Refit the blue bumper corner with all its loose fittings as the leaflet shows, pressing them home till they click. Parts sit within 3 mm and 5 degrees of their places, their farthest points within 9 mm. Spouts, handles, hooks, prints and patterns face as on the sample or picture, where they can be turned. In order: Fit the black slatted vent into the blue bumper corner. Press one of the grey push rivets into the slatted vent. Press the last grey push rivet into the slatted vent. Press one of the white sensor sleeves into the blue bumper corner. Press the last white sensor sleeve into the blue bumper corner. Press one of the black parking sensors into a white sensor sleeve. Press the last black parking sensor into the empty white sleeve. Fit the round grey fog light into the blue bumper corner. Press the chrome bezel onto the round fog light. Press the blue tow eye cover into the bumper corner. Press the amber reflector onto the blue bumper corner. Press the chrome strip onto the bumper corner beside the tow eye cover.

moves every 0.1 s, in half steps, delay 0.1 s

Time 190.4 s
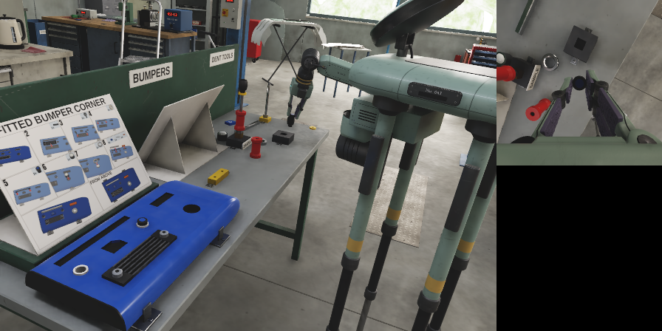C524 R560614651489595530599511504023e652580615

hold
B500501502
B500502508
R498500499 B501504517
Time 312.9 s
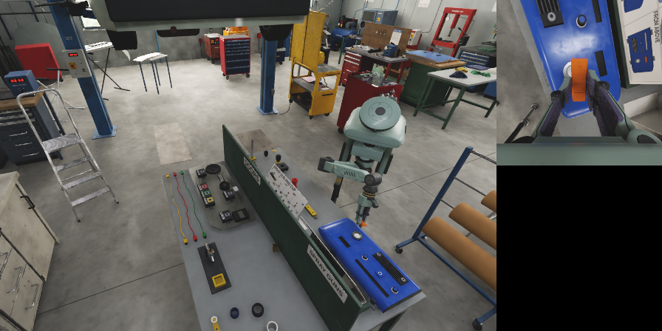C536 R664774496488594469403483484025e632745591

R430560454538478492500
R445568456542478487500
R463570463536482487500
R476564475521488492500
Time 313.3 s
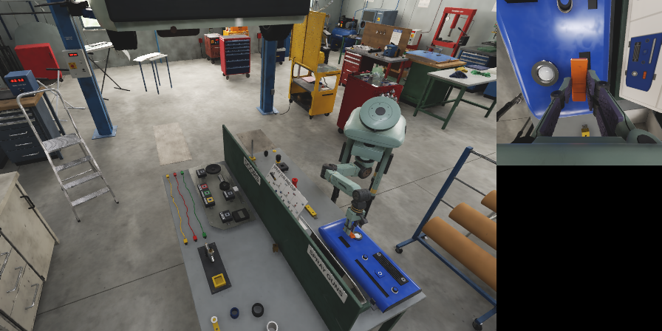C536 R648787486496599491406493466025e637751577

R489550487506494498500
R496528495500498500500
hold
hold
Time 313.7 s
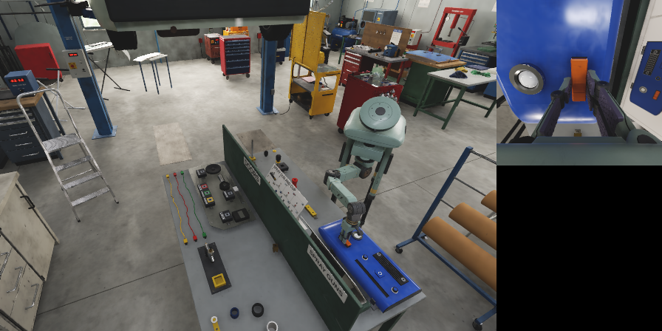C536 R644797483500600500408500460025e640756571

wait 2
R500500500
R500502500
R498504501501500502500
R498506501
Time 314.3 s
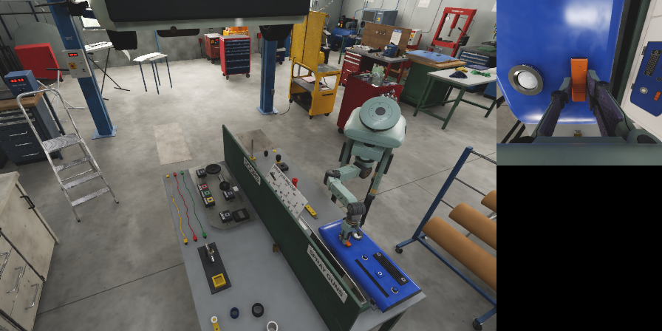C536 R645798482500600500408500460025e640756570

R500506500
R500508500
R500510500
R500510500
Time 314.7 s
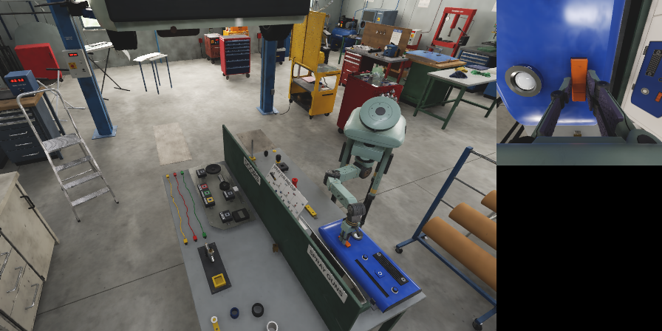C536 R644799483499600500408499460025e640757571

R500512500
R500508500
hold
hold
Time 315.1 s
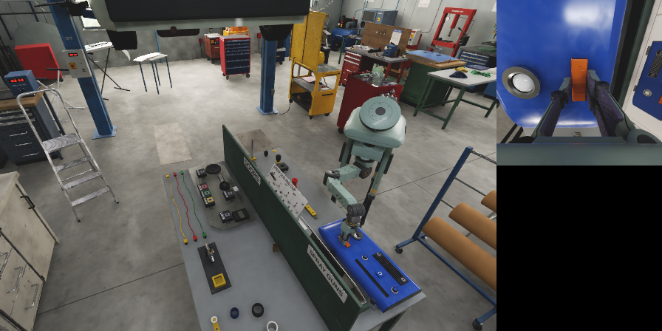C536 R644800483499600500408499460025e639758571

R500512500
R500518500
R500526500
R500532500
R498534501
R498536501
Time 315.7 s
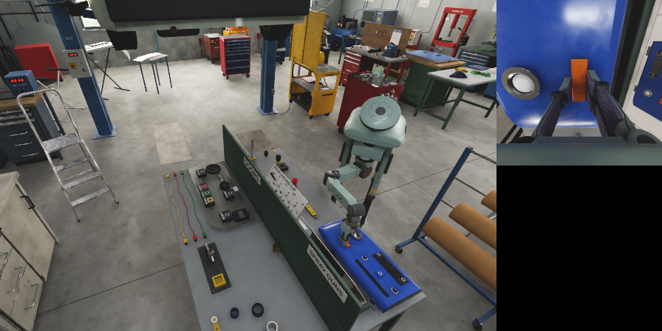C536 R645801483499600500408499460025e639758571

R497538499
R497536499
R498528501
R498518501
R498510501
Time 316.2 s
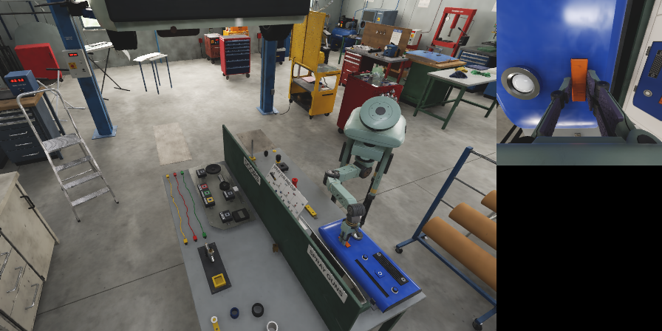C536 R645801483499600499408499460025e639758571

R500502500
hold
R500500500
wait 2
R498500501502500499519
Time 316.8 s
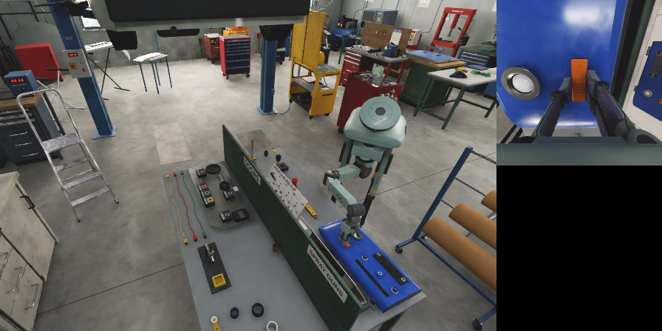C536 R645801483499600500408499460025e639758571

hold
hold
hold
hold
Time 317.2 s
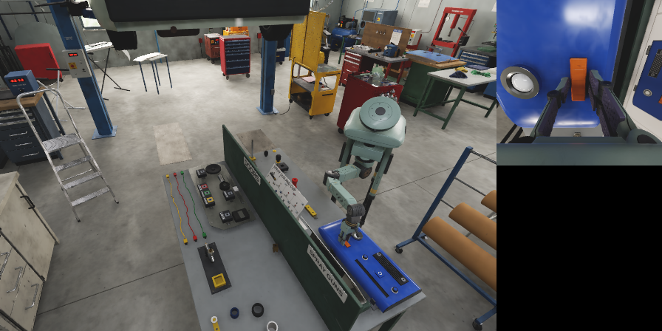C536 R644801483499600500408499460038e639758571

hold
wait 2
R500490500
R496470501
R489442506491498505500
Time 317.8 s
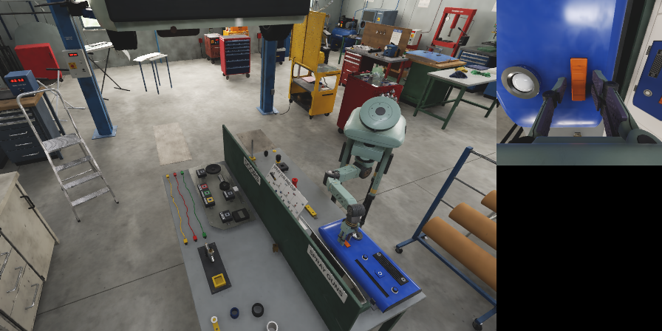C536 R644800483499600501408500460044e639757571

R479420512479496512500e480468544
R469404520466494519500
R461392523458492524500
R458390526463492522500
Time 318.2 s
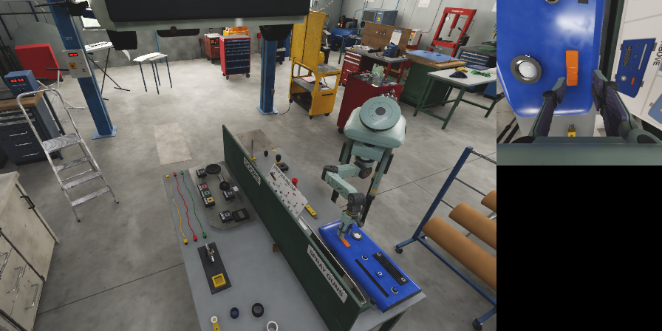C536 R640784485491599486410486459044e636751579

R457386529480492516500
R456388531495492510500
R453386534503492508500
R457400535504494505500
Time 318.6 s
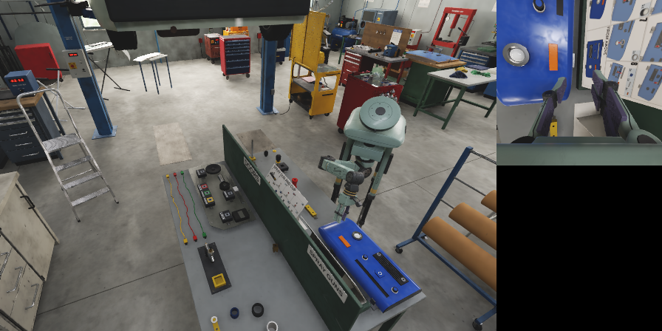C536 R631760491480593469416468457044e634740592

R462414531504496505500
R475446520
R488476509
R496496501
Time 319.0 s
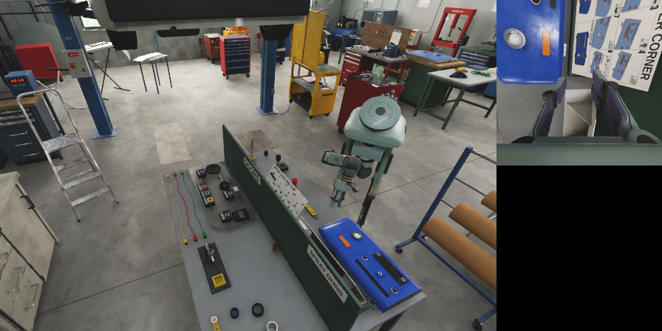C536 R624742497479593470418466454044e638732593

hold
hold
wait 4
R502502499 B499499497
B498495489
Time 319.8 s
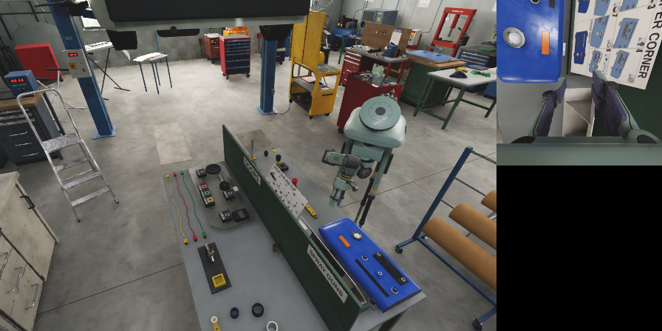C536 R623742498478593470418466454044e638731593

B495489476
B492483464
B489478452
R499498503 B487474443
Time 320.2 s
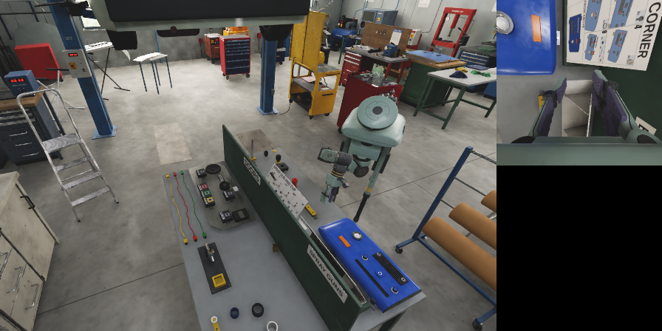C536 R610742508476593472415466459044e631731603

B485470434
B484468429
B483467425
B482466423
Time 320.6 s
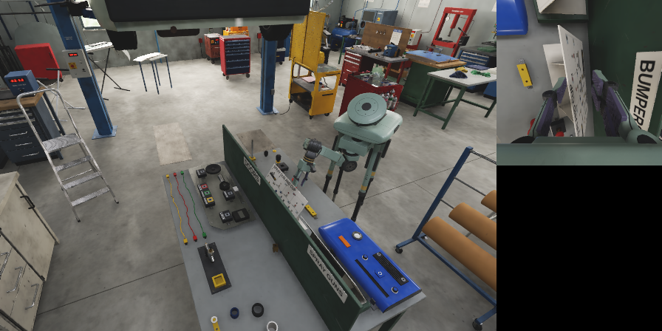C536 R575742546472593477409466475044e613731635

B482466424
B483468429
B485471434
B487474441
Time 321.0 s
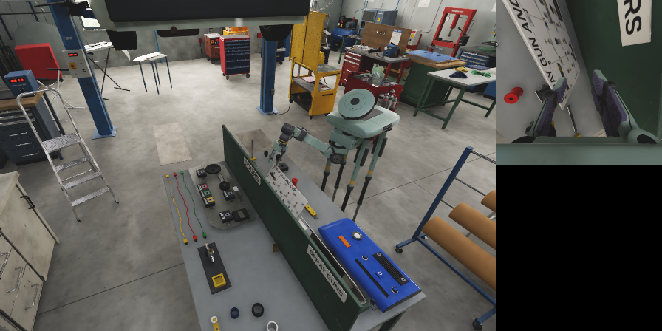C536 R543742600468593483406466496044e600731678

B489477449
B491482461
B494488473
B497494485
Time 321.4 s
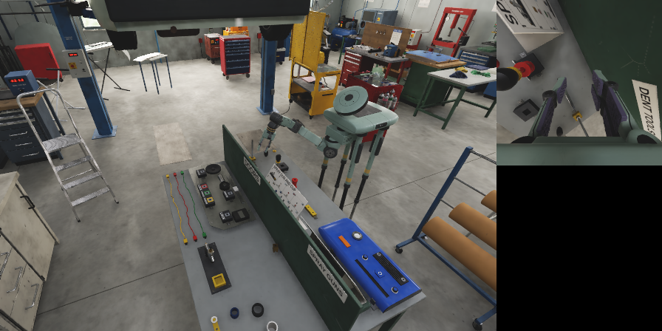C536 R528742640465593488406466511044e596732708

hold
hold
hold
hold
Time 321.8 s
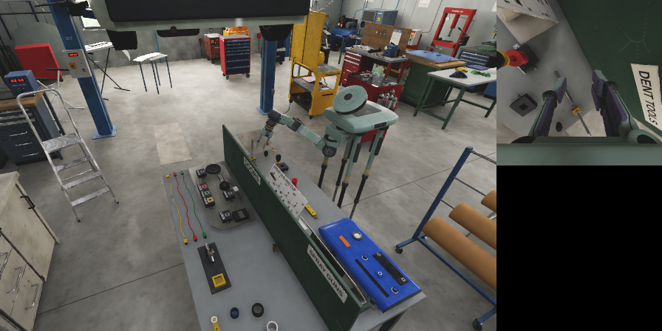C536 R526742646465593489407466513044e596731713

hold
R499526515502496499500
R498552535504492500500
R493578551507488502500
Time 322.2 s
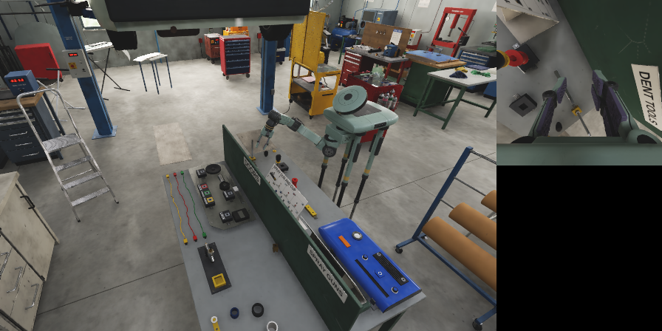C536 R526743647465593490407466512044e596732715

R494590558510486503500
R493598562511482502500
R492602565511480500500
R492600560507478491500
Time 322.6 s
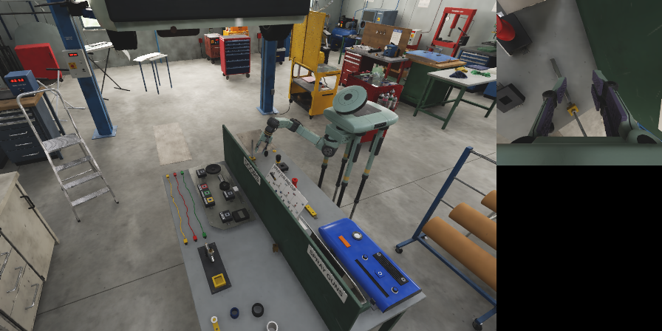C536 R525762659464593492407464500044e597742730

R493600556503478480500
R495596551494478466500
R497588544486480456500
R497586537484480457500
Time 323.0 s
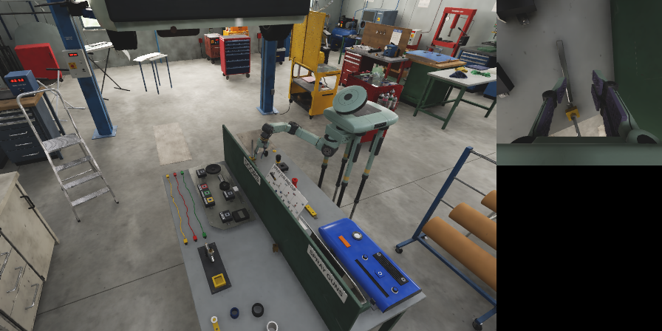C536 R524783671478597489404477484044e597755738

R497586531486482462500
R497572520492490477500
R499552509497496492500
R501530504
